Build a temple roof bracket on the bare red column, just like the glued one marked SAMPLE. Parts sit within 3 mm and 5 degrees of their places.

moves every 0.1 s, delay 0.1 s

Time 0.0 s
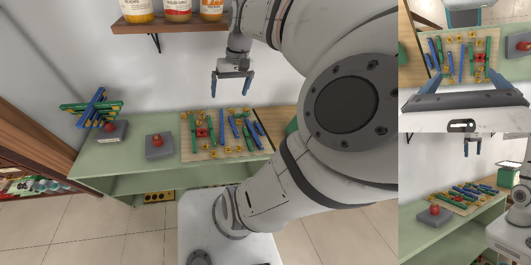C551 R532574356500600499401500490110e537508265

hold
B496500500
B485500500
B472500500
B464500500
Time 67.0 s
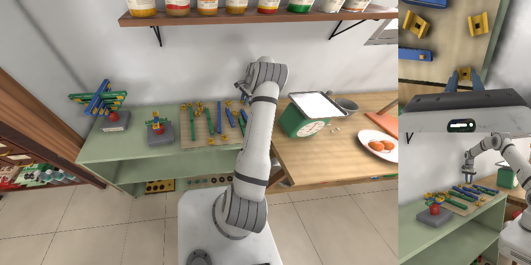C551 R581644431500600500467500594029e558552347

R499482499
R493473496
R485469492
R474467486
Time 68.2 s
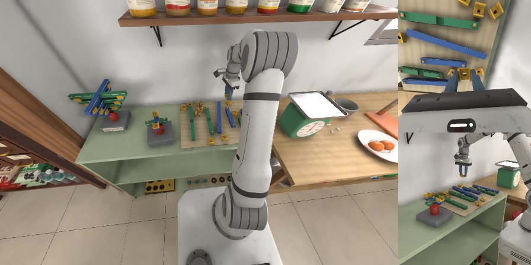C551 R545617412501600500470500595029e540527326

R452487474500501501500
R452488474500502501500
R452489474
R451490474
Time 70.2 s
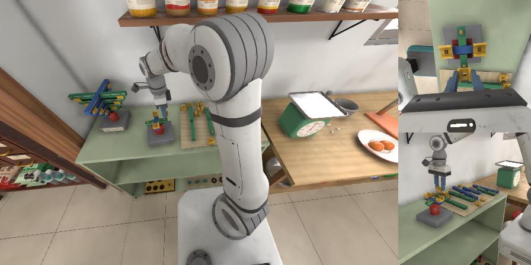C551 R462609368500600500475500597029e513516299

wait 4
R496503499500501500500
R493507498
R494509498
R498508499
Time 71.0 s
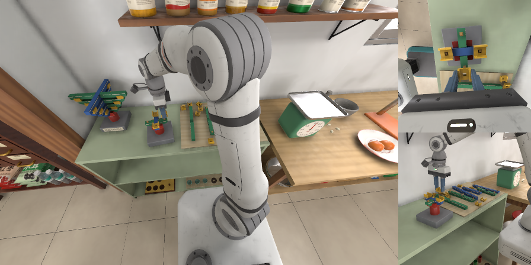C551 R461611368500600500476500597029e512517299

R500507500
R500506500
R500505500
R500505500
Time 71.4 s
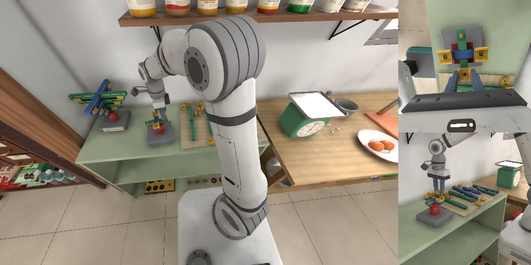C551 R460614368500600500476500597029e511517300

R499505500
R499505500
R500503499
hold
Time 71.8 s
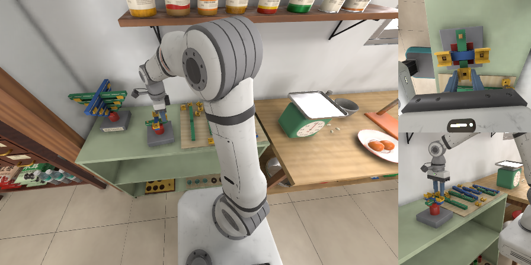C551 R460616368500600500476500597029e510518301

R500500500
hold
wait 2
R500499500500500500510
hold
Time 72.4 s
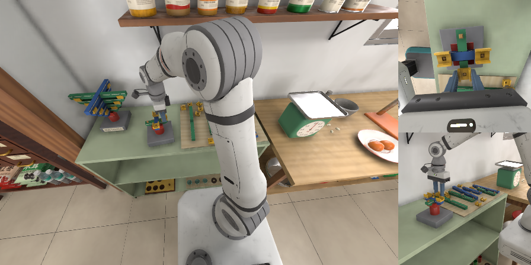C551 R460616368500600500476500597029e510518301

hold
hold
hold
hold
R500492500
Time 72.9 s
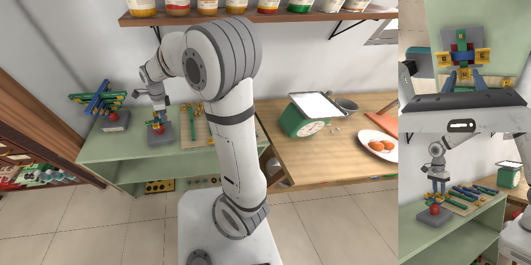C551 R460616368500600500476500597039e510518301

R501484501
R503481508
R507485519500500500503
R511495534
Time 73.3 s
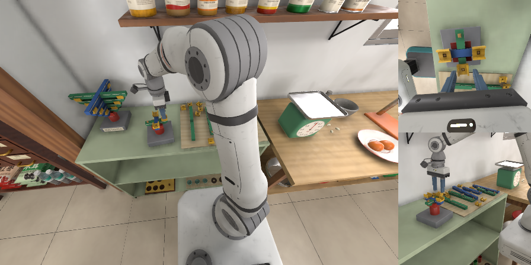C551 R461610370500600500476500597039e512517300

R515504545
R518512551
R518517552
R518521551
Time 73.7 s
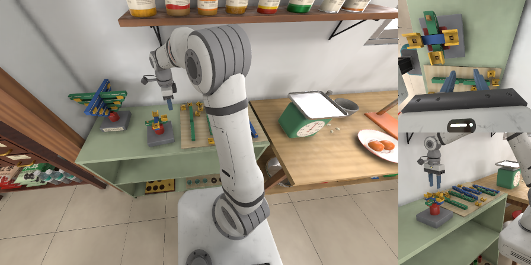C551 R467612388500600500476500597042e511522310

R517525549
R517528547
R515530543
R512530535
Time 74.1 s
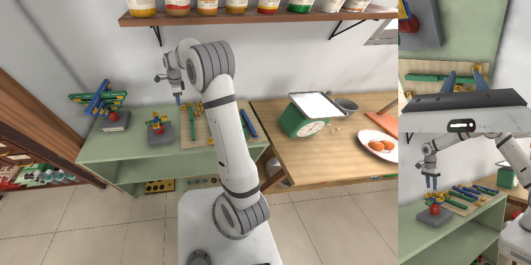C551 R474623408500600500476500597042e509532326

R509528526
R506521515
R503515507
R500508502
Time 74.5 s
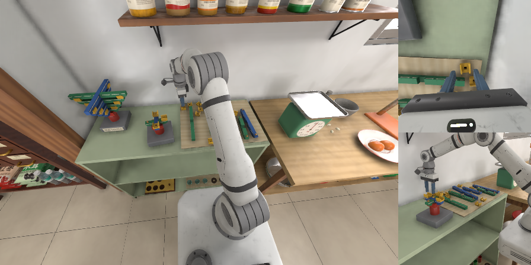C551 R478633418500600500476500597042e509542336

hold
hold
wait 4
R502507500
R503513500500499500500
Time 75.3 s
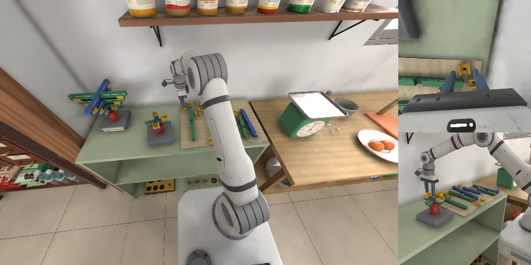C551 R478635418500600500476500597042e509543337

R502518501
R501517500
R500514500
R500509500
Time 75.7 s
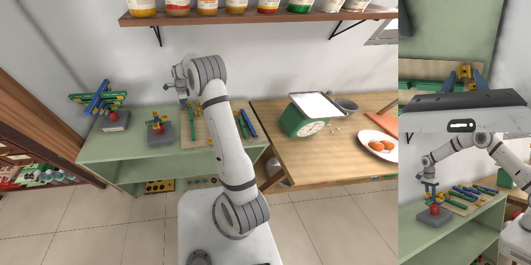C551 R478641418500600500475500597042e509545339

R500504500
hold
hold
R500500500500500500460
R500500500500500500460
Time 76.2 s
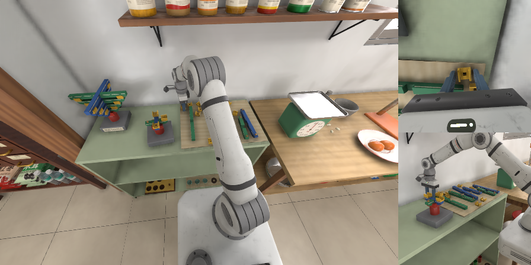C551 R478643418500600500475500597042e508545340

R500500499500500500460
R500500499500500500461
hold
hold
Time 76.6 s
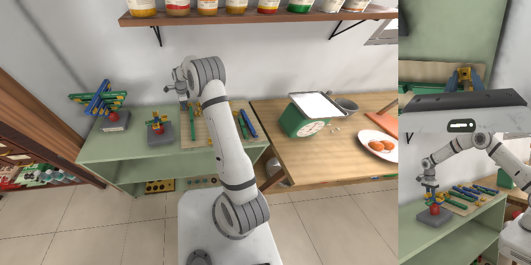C551 R478644418500600500475500597029e508545340

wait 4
R500490500
R500479499
R496466494
R491459486
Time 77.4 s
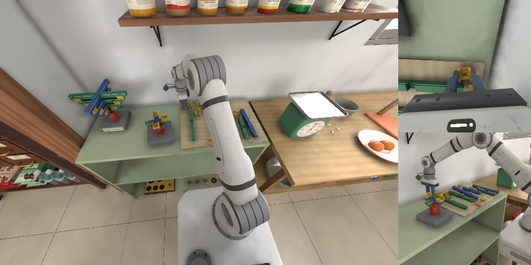C551 R478640418500600500475500597029e509544339

R484456476
R479459467
R475465461
R473469458
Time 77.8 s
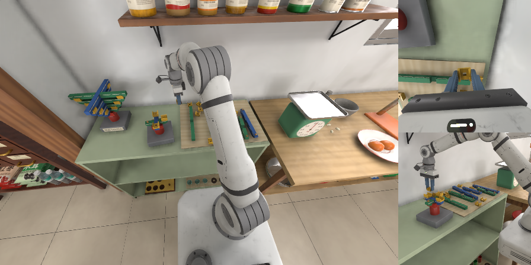C551 R472623409500600501475499597029e508535329

R472473457
R471476456499501500500
R470480454
R470483453
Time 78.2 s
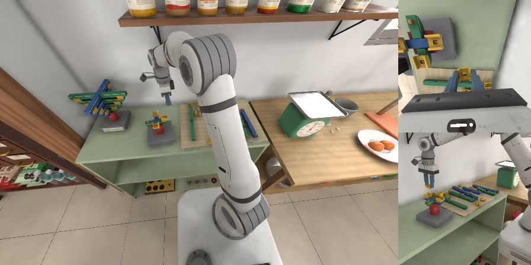C551 R461611392500600501476500597029e507526316

R470487453
R471491455
R474498461
R479504468
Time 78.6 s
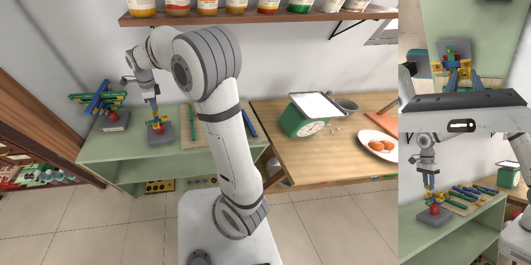C551 R448606373500600500476500597029e505521304

R487508480
R494510489
R498507497
hold
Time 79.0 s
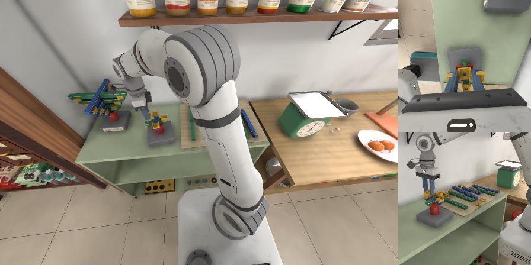C551 R442608363500600500476500597029e503520301

R500500500
hold
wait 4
R495503499
R491507499
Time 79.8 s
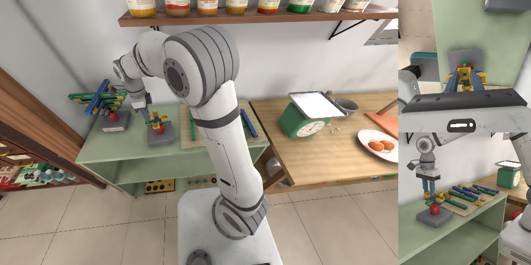C551 R442609363500600500476500597029e503520301

R492509499
R497508500
R500507500
R500506500
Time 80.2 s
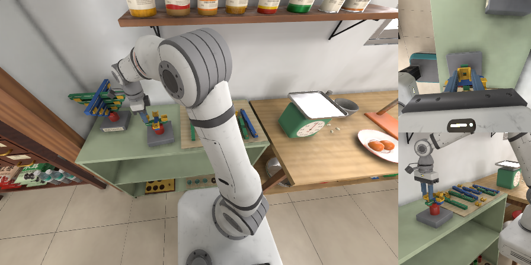C551 R439613363500600500476500597029e501521302

R500505500
R500504500
R501505500
R501505500
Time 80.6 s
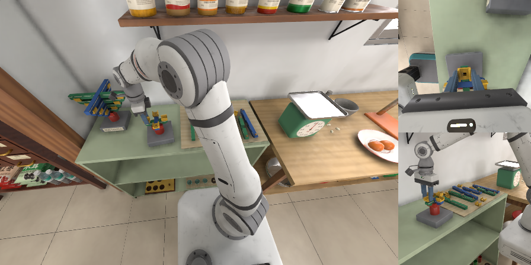C551 R439615363500600500476500597029e500522302

R501504500
hold
hold
hold
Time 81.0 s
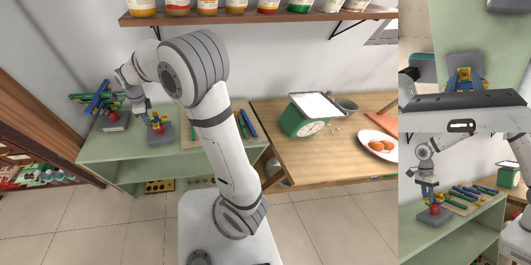C551 R440616363500600500476500597029e500522303

R500500500500500500510
hold
hold
hold
hold
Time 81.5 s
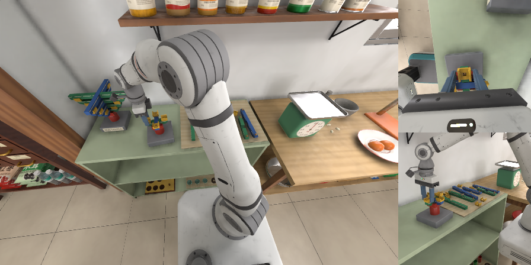C551 R440616363500600500476500597039e500522303

hold
R500491500
R501481500
R507471501500498500500
R516467502500494500493
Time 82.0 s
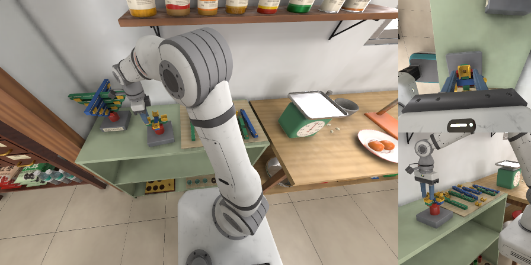C551 R440611363500600500476500597039e501521302

R530469504500489500500
R542474506500485500500
R550483507500483500500
R554490508500481499500
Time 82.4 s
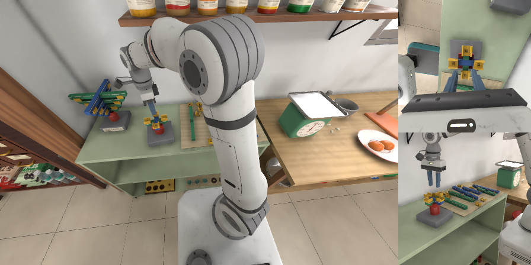C551 R454600365500600500460500592032e510517297

R556497508500480499500
R556501508500481499500
R555503508500481499500
R555505508500481499500
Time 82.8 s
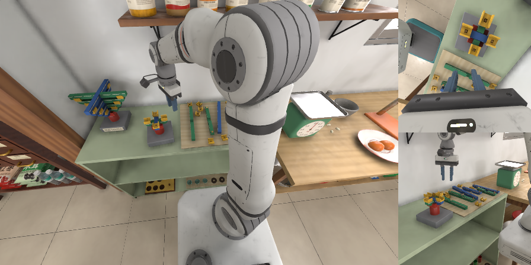C551 R476599368500600500436500577032e521513292

R555508508500481499500
R555510508501482499500
R555510508501482499500
R555511508500482499500
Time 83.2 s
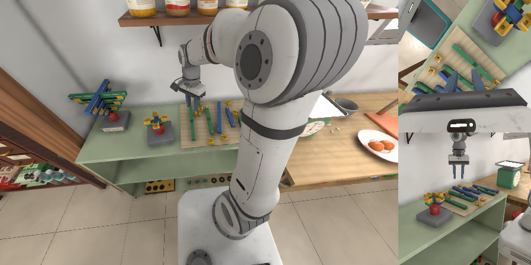C551 R499602371500600500418500557032e528511289

R555514508500482499500
R554515508500483499500
R553516507500483499500
R553518507500484499500
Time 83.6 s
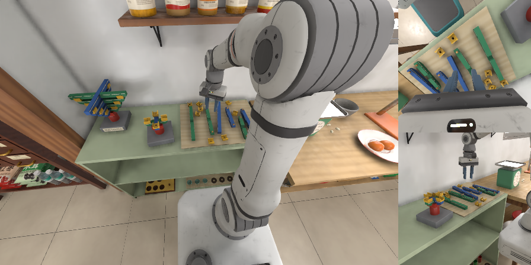C551 R522607374500600500406500535032e533511290

R553520508500484499500
R552520508500485499500
R551522508500486499500
R550524507500487499500
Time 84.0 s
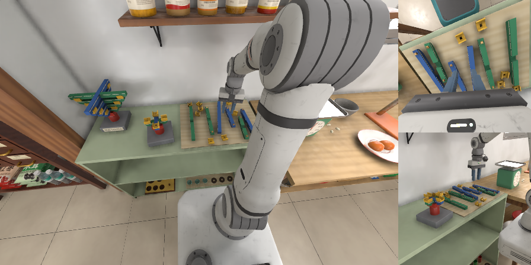C551 R543616376500600500401500513032e537512295

R548527507501488499500
R544528506501491499500
R535527505500494499500
R526525504
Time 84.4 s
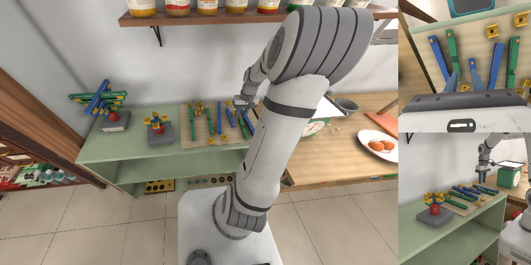C551 R562627379500600500400500498032e544515303

R515521503
R507515501
R502508501
hold
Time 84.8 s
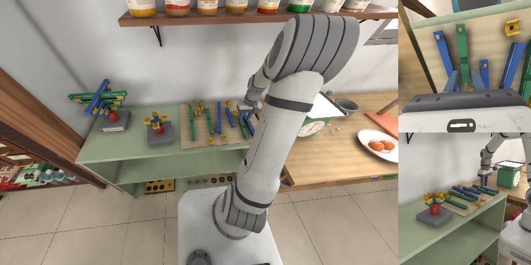C551 R568634379500600500400500496032e548518309

hold
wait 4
R499506499
R499512499500499500500
R499515500
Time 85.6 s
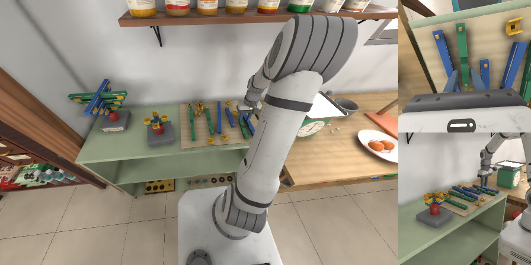C551 R568635380500600500400500497032e548519310

R500514500
R500511500
R500508500
R500504500
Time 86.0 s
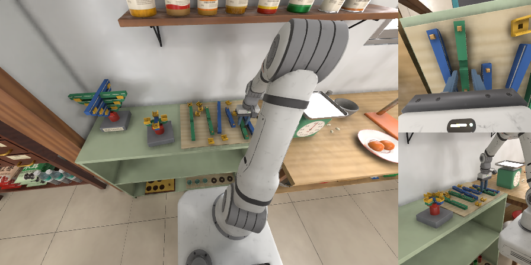C551 R567641380500600500400500496032e549520313

hold
hold
R500500500500500500468
hold
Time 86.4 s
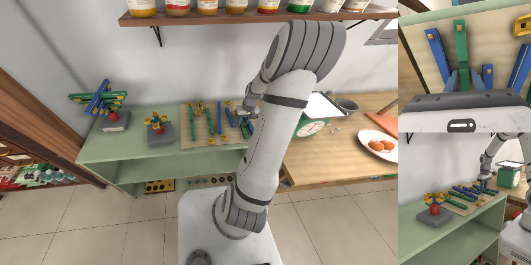C551 R567642380500600500400500496032e549521314

hold
hold
hold
hold
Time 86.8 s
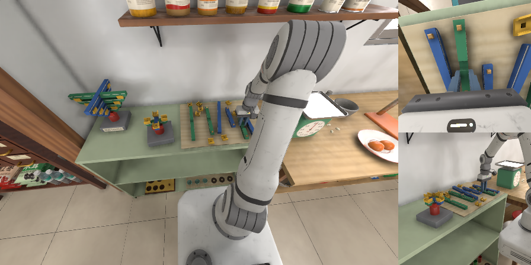C551 R567642380500600500400500496019e549521314

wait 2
R500490500
R499480500
R492469499500504500500
R481464497500508500500
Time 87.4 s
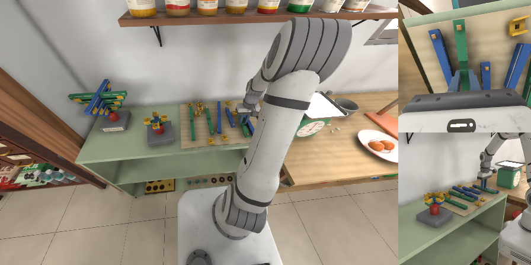C551 R567637380500600500400500496019e548520312

R468462496500513501500
R458465495500517501500
R452471494500519501500
R450475493500520501500
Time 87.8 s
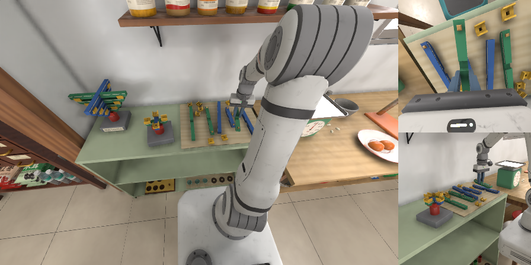C551 R553622378500600500401500517019e542515302

R449478493500520501500
R449480494499520501500
R448482494499520501500
R448484494500520501500
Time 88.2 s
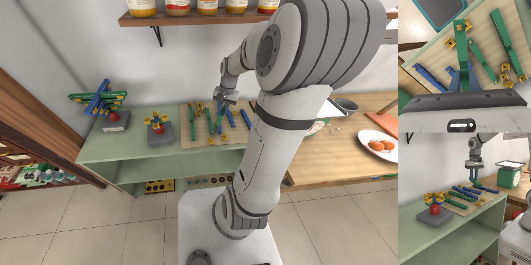C551 R532613375501600500410501544019e536512294

R447485494500520501500
R447486494500520501500
R446487494500520501500
R446488493500520501500
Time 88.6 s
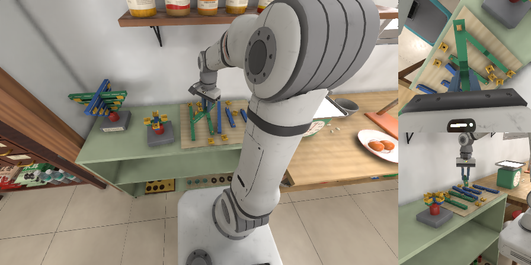C551 R511607373501600500426500568019e531511291

R444489493500520501500
R444491493499520501500
R443492493499520501500
R442494493500520501500
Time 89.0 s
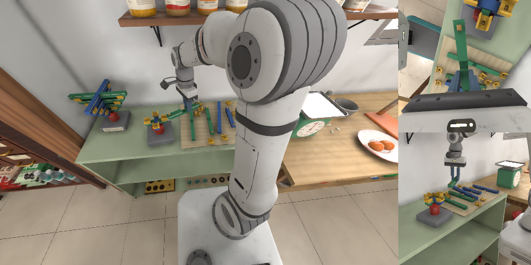C551 R488603370501600500449501586019e526512291

R443496493500518501500
R446498493500516501500
R453502495500512501500
R462505495500507501500
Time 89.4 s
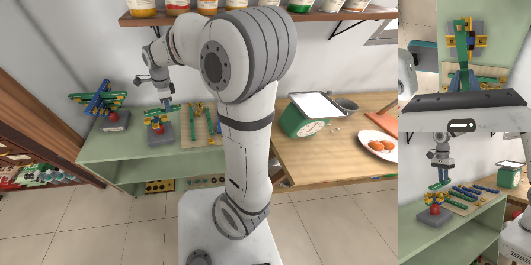C551 R465601368501600500472500596019e517514295

R475508497500503501500
R486509499
R495507500
hold
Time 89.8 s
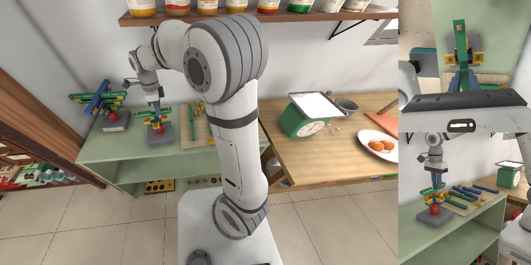C551 R456604367500600500476500597019e511517298

hold
hold
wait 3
R500507500500501499500
R499514500499501498500
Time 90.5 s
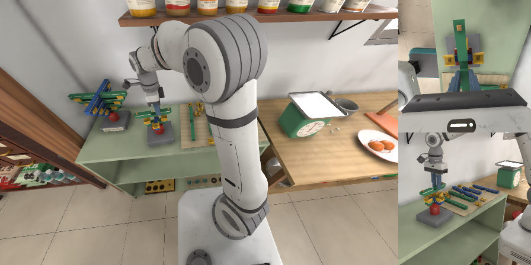C551 R456605367500600500476500597019e511517298

R499515500
R500510500
R501506499
R500505499
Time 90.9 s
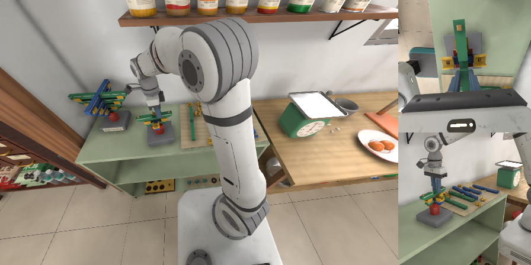C551 R456610367502600499477501597019e509518300

R500505499
R500505499
hold
hold
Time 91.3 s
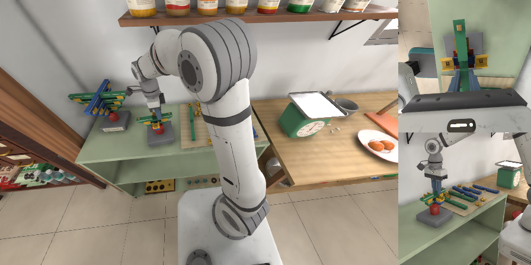C551 R456612366502600499477501597019e509518301

hold
R500501500500500500510
hold
hold
hold
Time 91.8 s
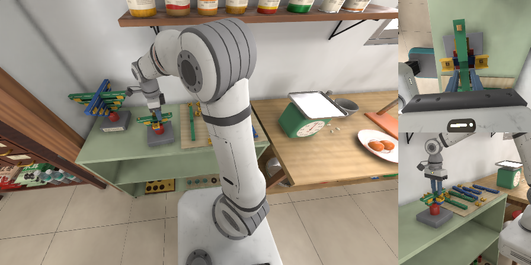C551 R456613366502600499477501597029e509518301

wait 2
R500492500
R501484500
R507481502500497500500
R515485504500492500503
